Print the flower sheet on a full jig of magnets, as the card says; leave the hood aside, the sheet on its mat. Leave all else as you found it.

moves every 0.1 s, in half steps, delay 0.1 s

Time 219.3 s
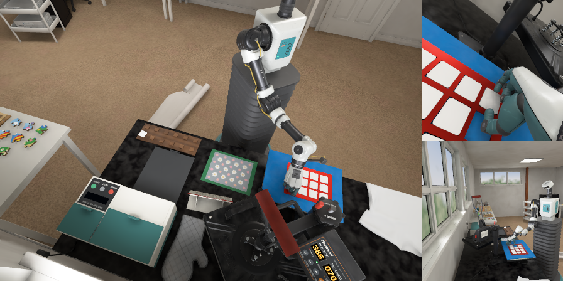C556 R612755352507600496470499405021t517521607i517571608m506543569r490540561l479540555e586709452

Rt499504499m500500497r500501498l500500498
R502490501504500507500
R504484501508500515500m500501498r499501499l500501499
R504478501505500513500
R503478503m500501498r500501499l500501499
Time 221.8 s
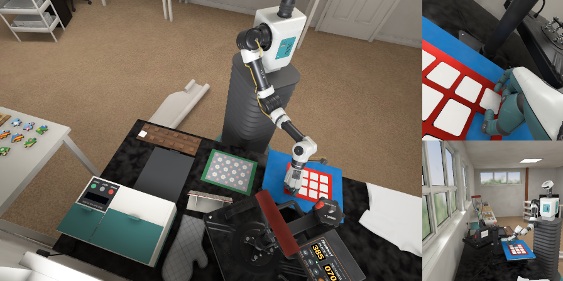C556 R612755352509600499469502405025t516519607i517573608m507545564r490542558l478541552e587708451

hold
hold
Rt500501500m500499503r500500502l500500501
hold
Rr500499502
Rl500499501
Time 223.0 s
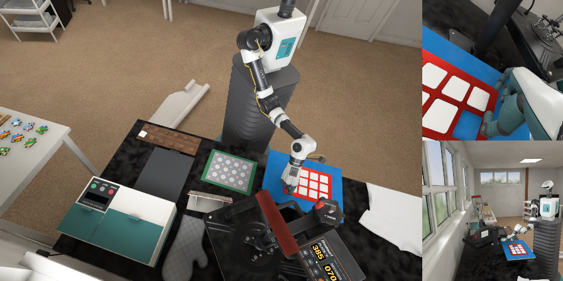C556 R605750354507600500462502407028t517517607i517577608m506543570r490541563l479540556e585710452

R397476532507530504500r500500502
R395480533508530506500l500500502
R395486535508528506500m500500501r500500502
R395492535508526506500
R395496533505526505500
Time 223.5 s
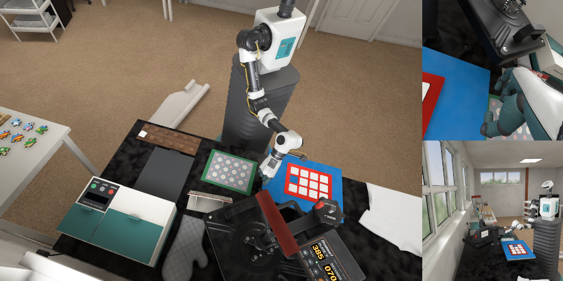C556 R575746363504600505438506422028t517517607i517577608m506543574r490541566l479539559e570718455

R395498533505526505500
R395500533508526506500
R397502532508526506500
R397502532506526507500
R397504532506526507500
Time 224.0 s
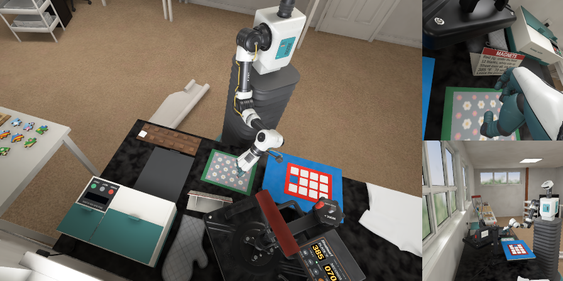C556 R547746371501600509421507439028t517517607i517577608m506543574r490541566l479539560e550721457

R395504533506524507500
R396506530506524507500
R397506532506524509500
R397506532506524509500
R397508532506524507500
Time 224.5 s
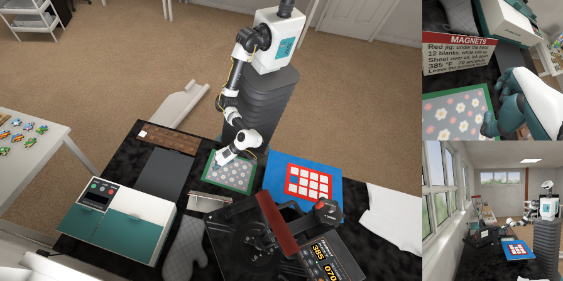C556 R520749379498599515409504458028t517517607i517577608m506543574r490541566l479539560e526717460

R397508532504524507500
R397508534504524509500
R398508536504524509500
R400510536504524507500
R398510536504522507500
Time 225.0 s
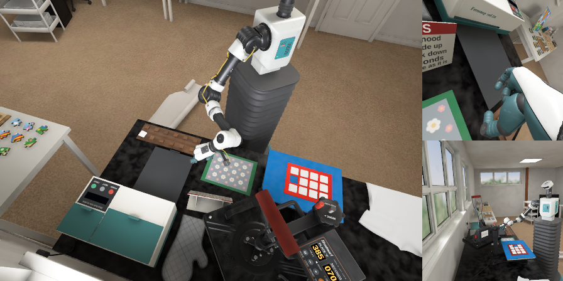C556 R493752388495598519402499478028t517517607i517577608m506543574r490541566l479539560e503707464

R398510536504522507500
R398510538502522508500
R401510540501522506500
R400510544501522506500
R402510545499520504500
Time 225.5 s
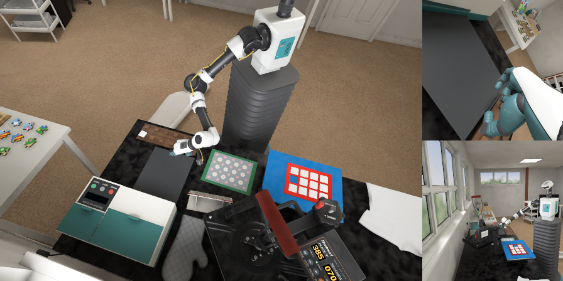C556 R468755397494597522400495496028t517517607i517577608m506543574r490541566l479539560e489694467

R403510547497520505500
R403510549497522505500
R406510551497522503500
R407512556495520503500
R410512562493520504500
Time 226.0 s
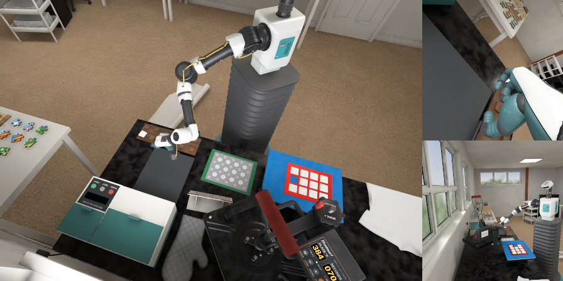C556 R441760411495598520402492517028t517517607i517577608m506543574r490541566l479539560e477675469

R412514568492520502500
R417514571490518501500
R422516575488518501500
R427518580487518499500
R433520585485516498500
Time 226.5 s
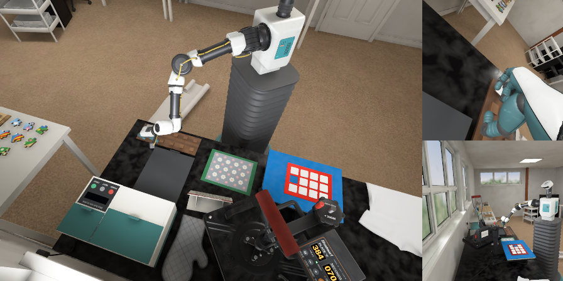C556 R421765427497599513406493532028t517517607i517577608m506543574r490541566l479539560e474667471

R438524588483516498500
R452522578485512500500
R472520554489508499500
R489512530494504500500
hold
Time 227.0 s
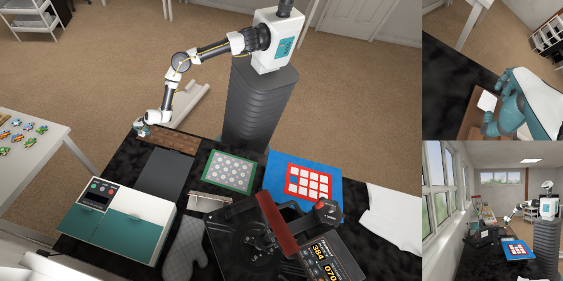C556 R407773445500600500410500543028t517517607i517577608m506543574r490541566l479539560e473670480

R504496501
hold
hold
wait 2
R504490501
R506488500
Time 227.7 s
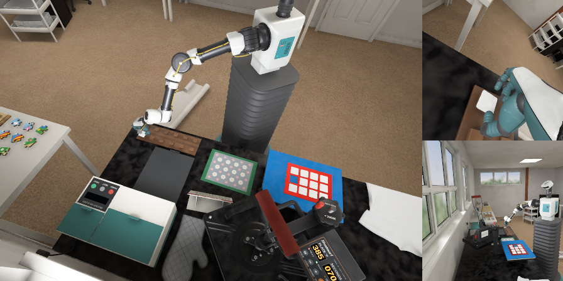C556 R407773445500600500410500543028t517517607i517577608m506543574r490541566l479539560e473670480

R508490498
hold
hold
hold
R502502500
R502510500
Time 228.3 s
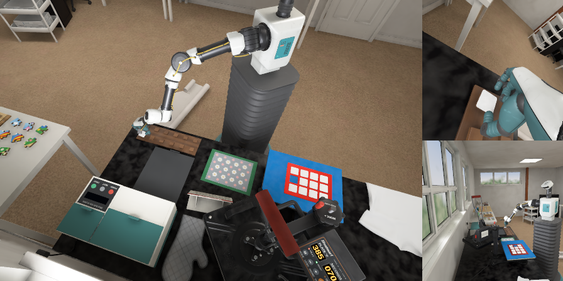C556 R408773445500600500410500543028t517517607i517577608m506543574r490541566l479539560e473669480

R504514501
R506510500
R506506500
R504502501
hold
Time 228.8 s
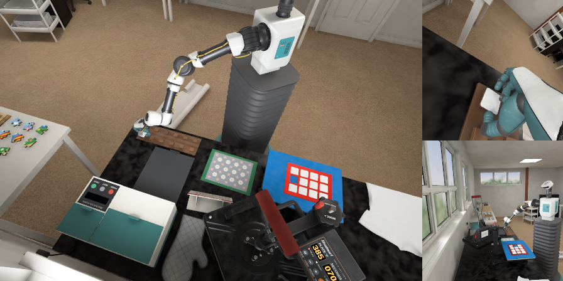C556 R407777445500600500410500543028t517517607i517577608m506543574r490541566l479539560e476678481

hold
hold
Rt500506500i500495500
hold
Rt500505499i500495499
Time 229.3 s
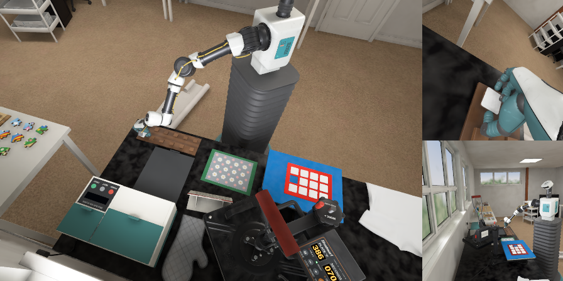C556 R407777445500600500410500543024t516520607i517574608m506543574r490541566l479539560e476678481

Rt500499500i500497500
Rt500499499i500498499m500500499
Rt500501499i501497499m500500497r500500497l500500497
Rl501500497
Rt500504499i500496499m500500497
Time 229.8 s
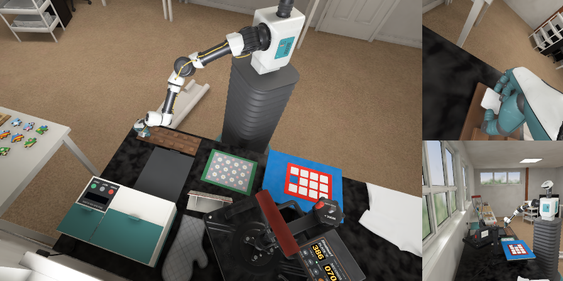C556 R407777445500600500410500543022t516520606i517571607m506543573r490541565l479539559e476678481

Rm500500497r499500497l501501498
Rm500500497l500500498
Rm500500497r500500497l500500498
R504492501m500500497r500501497l500500498
R504486501
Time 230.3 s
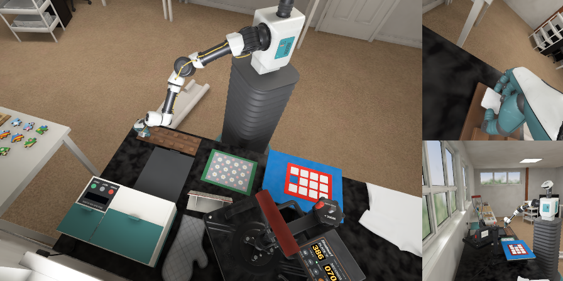C556 R407777445500600500410500543021t516521607i517571607m506543568r490540561l479540555e476678481

R506476499m500501498r500501498l500501498
R522470480510490499500
R540466463520480499500
R553466449526474498500
R557468448528472497500
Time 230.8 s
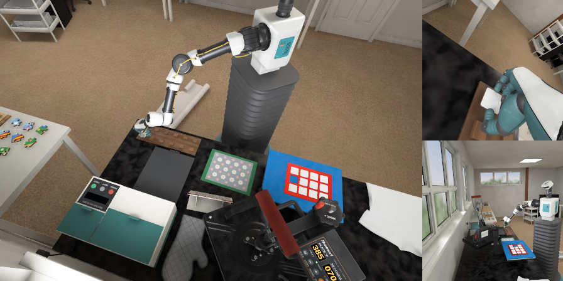C556 R412772440500600509406497535022t516521607i517572608m506544565r490542558l478541552e474670477

R563468447528470497500
R566470450526470498500
R570470449524468496500
R576472450521468495500
R580470449521466495500
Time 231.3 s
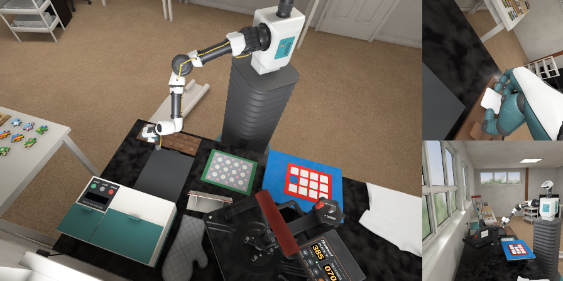C556 R426766428498595530401495510022t516521607i517572608m506544565r490542558l478541552e474669472

R584470450521466493500
R587472453518466491500
R590472455516464492500
R592470456514464490500
R593470458512464491500
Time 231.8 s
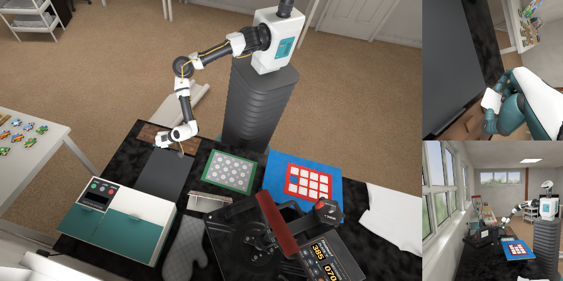C556 R447760416491589545402502478022t516521607i517572608m506544565r490542558l478541552e476671469

R597470459512464489500
R598472463511464487500
R596472465509464487500
R597472467509464487500
R597472469509464485500
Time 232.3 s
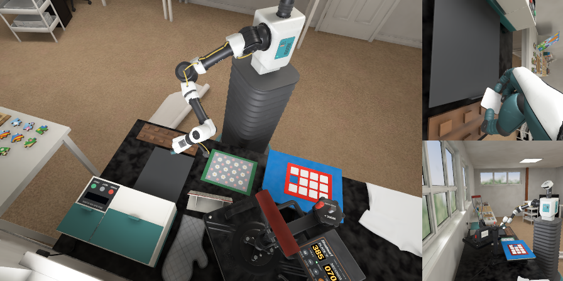C556 R473752405484585550417515447022t516521607i517572608m506544565r490542558l478541552e481683469

R597472469507462486500
R594474472505464486500
R594476472504464484500
R593478475504464484500
R595478474504462484500
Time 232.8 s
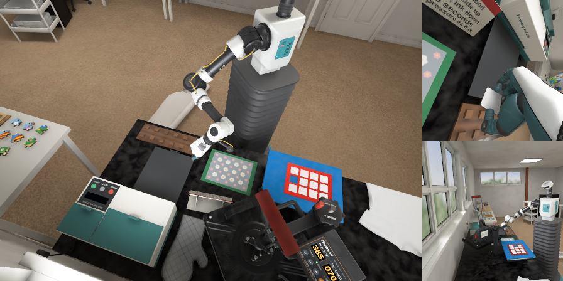C556 R498746397479585548441528424022t516521607i517572608m506544565r490542558l478541552e493698467

R593478475502464485500
R593480475502464483500
R591482475500464484500
R591484475500464484500
R589486476500464484500
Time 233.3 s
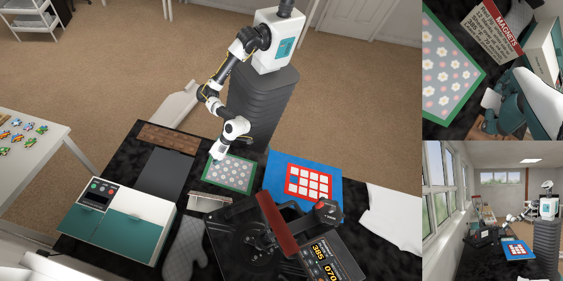C556 R521741390476588542473536410022t516521607i517572608m506544565r490542558l478541552e511711463

R589488476500462484500
R587490476498462484500
R587492476496464484500
R587494476496464484500
R587496476496464484500
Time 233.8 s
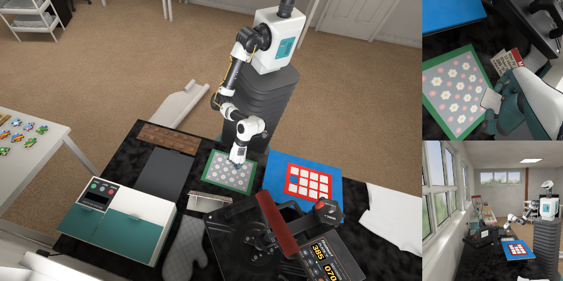C556 R543739383476592533509536407022t516521607i517572608m506544565r490542558l478541552e530718458

R587498476496464484500
R587500478496464484500
R587500478496464484500
R587502478494464485500
R587504478494464485500
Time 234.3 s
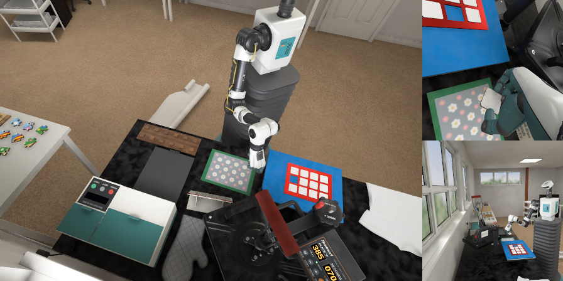C556 R564740377479595524540530414022t516521607i517572608m506544565r490542558l478541552e544719455

R587504478494462485500
R585504478494464485500
R584508481494464485500
R586510482492464485500
R584512483492464485500
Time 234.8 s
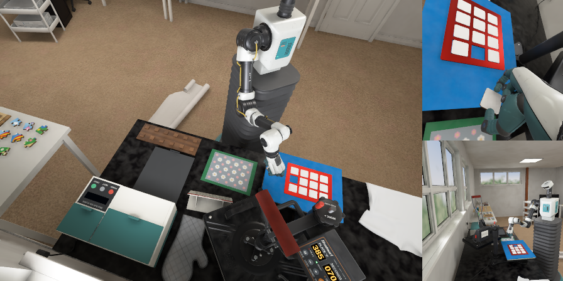C556 R588743369487598512572518433022t516521607i517572608m506544565r490542558l478541552e560716450

R583514485493464487500
R583516485493462487500
R581518488492464485500
R576520489490466486500
R556520492493474489500
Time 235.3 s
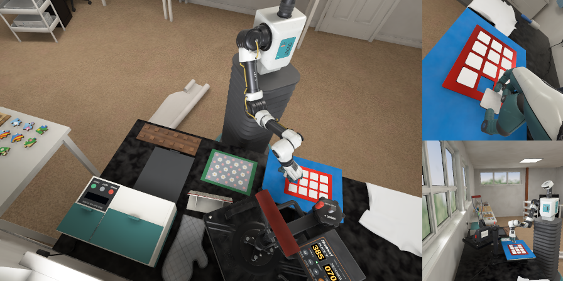C556 R610748365496600503591505460022t516521607i517572608m506544565r490542558l478541552e571711445

R534518496494484493500
R515508500497494497500
R505502503
hold
hold
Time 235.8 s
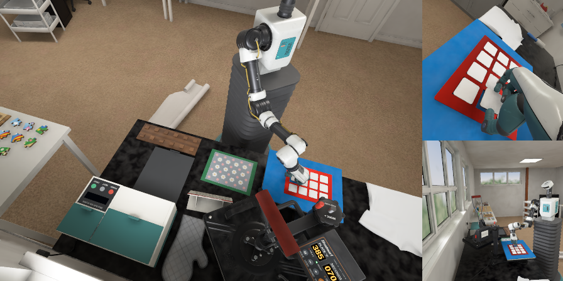C556 R616751363500600500595500469022t517521607i517572608m506544565r490542558l478541552e572710444

hold
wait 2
R499498504
R499500504
hold
hold
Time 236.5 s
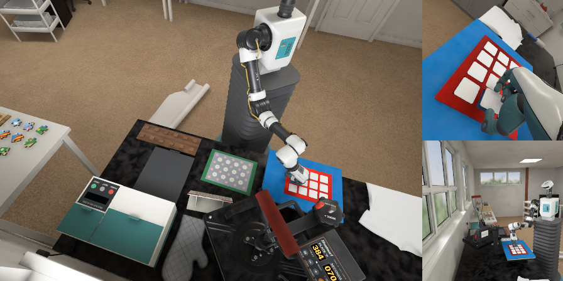C556 R616752363500600500595500469022t517521607i517572608m506544565r490542558l478541552e572710444

hold
R499502502511498501500
R498508500521498501500
R500508498517498502500
R500506502508500500500
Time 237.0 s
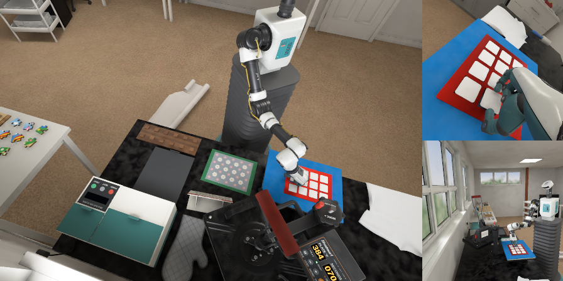C556 R616753364499600509595503470022t517521607i517572608m506544565r490542558l478541552e572708441

R503502503
R503500505
R503500505502500493500
R501500504505500488500t500502500i501496499m500500499
R498500500506500490500t500501500i500499500m500500499
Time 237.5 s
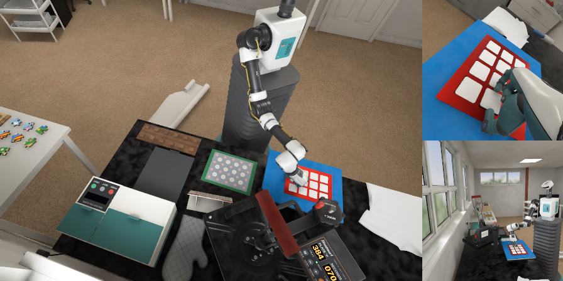C556 R616755364504599513595500470022t516521607i517571608m506544565r490542558l478541552e571707439

Rt500499500i500501500m500500501
Rt499497500i499503500m500500501
hold
Rt500498500i500502500
hold
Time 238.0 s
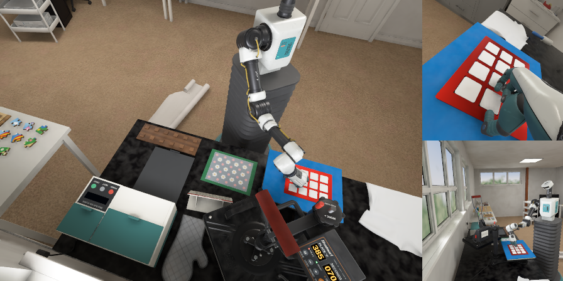C556 R616755364506599514595499470026t516518607i516574608m506544565r490542558l478541552e570706438

hold
R501490504
R499484504498502500500
R491478504498508500500t500501500m500499503r500500502l500500502
R480478503498518499500m500499505r500499504l500499504
R468482504495528497500m500500506l500499503
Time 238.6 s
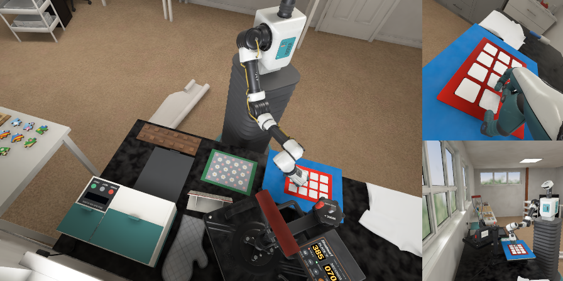C556 R614752364506599512593498465025t516519607i517574608m506543568r490541560l478540554e569709441

R460484506495536497500m500500505
R450484506495538497500r500500502l500500502
R440482507495538497500m500500502
R428484508496538499500r500500502
R419484508496538501500r500500502l501500502
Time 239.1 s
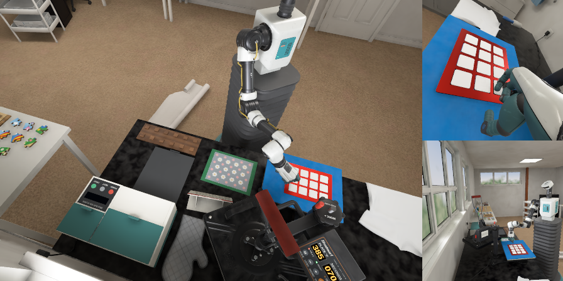C556 R600748365512599505577494436025t516519607i517574608m506544574r490541563l478540558e557718451

R413484506494538501500r500500502
R411486506494538501500r500500502
R407490507494538501500l500499501
R407492509495538503500
R409494507495538503500
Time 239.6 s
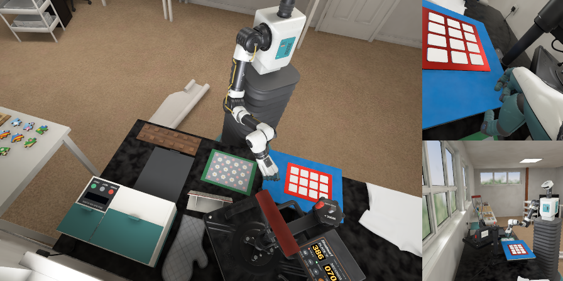C556 R577746366511599496551491414025t516519607i517574608m506544574r490541566l479539560e537721461

R408496505495538503500
R406498505495538503500
R406502505495538505500
R408504505495536505500
R408504505495538505500
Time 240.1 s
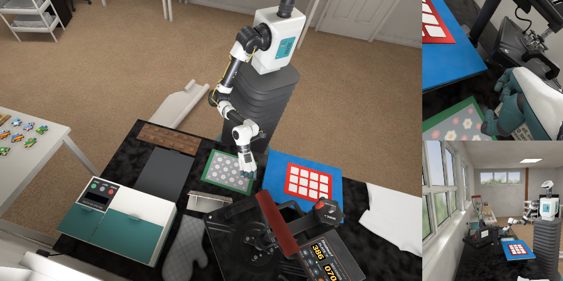C556 R552746366505599489520488403025t516519607i517574608m506544574r490541566l478539560e517717469

R406504505493538504500
R408506505493536504500
R425506505495530503500
R447502503497522503500
R473500501499512502500
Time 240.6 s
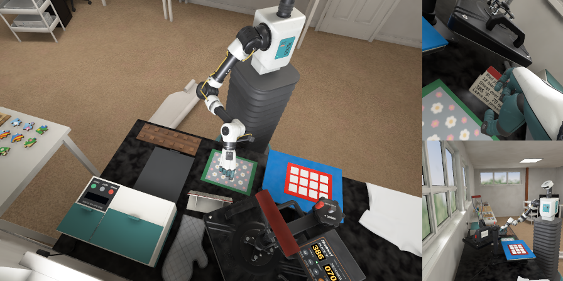C556 R531748367498599484493484402025t516519607i517574608m506544574r490541566l478539560e503710474

hold
R502498500
hold
hold
hold
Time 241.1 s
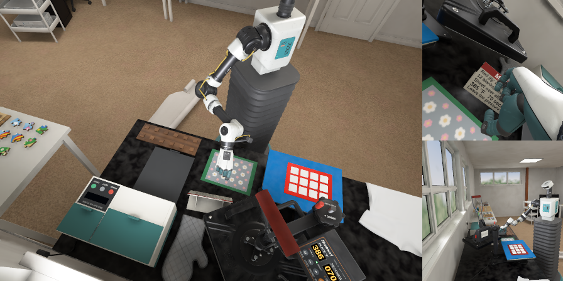C556 R529748367498599484491484402025t516519607i517574608m506544574r490541566l478539560e503710474

hold
R502498500
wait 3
B498502502
B490507509
B479515518
